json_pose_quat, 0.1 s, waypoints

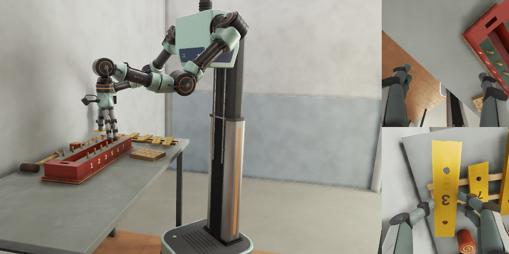R 382 -621 827, -2 2 -100, -63 77 2, 38, tips 0 -28 145, 12 28 146, -12 27 146. L 601 153 981, 0 0 -100, 0 -100 0, 126, tips 0 75 145, 12 -74 147, -12 -74 147. Base. Camera 911 1222 1222, -53 -82 -20, -84 54 2
{"right": {"position": [0.382, -0.621, 0.827], "rotation": [0.004, 0.337, -0.942, -0.011], "gripper": 0.038, "thumb": [0.000, -0.028, 0.145], "index": [0.012, 0.028, 0.146], "middle": [-0.012, 0.027, 0.146]}, "left": {"position": [0.601, 0.153, 0.981], "rotation": [0.001, -1.000, 0.000, 0.001], "gripper": 0.126, "thumb": [0.000, 0.075, 0.145], "index": [0.012, -0.074, 0.147], "middle": [-0.012, -0.074, 0.147]}, "base": [0.000, 0.000, 0.000]}

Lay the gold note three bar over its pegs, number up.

{"right": {"position": [0.386, -0.611, 0.886], "rotation": [0.004, 0.337, -0.942, -0.012], "gripper": 0.023, "thumb": [0.000, -0.002, 0.135], "index": [0.012, 0.009, 0.141], "middle": [-0.012, 0.008, 0.141]}, "left": {"position": [0.600, 0.154, 0.981], "rotation": [0.000, -1.000, 0.000, 0.001]}}
